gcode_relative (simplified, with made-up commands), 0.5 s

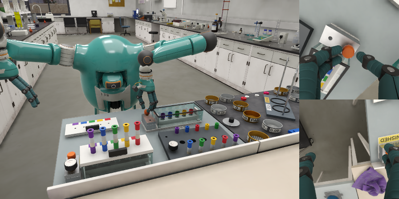R 553 -316 236, 1 0 -100, 0 100 0, 126, tips 0 -75 146, 12 74 147, -12 74 147. L 365 161 94, 2 1 -100, -80 -60 -2, 27, tips 0 23 146, 12 -21 146, -12 -21 147. Camera 1217 45 527, -90 14 -41, 15 99 1

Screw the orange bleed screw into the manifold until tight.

T1 G91 G1 X0.0 Y-0.1 Z0.0
T2 G91 G1 X2.1 Y-0.6 Z-0.9 A0.5 B0.1 C54.6 S26.6
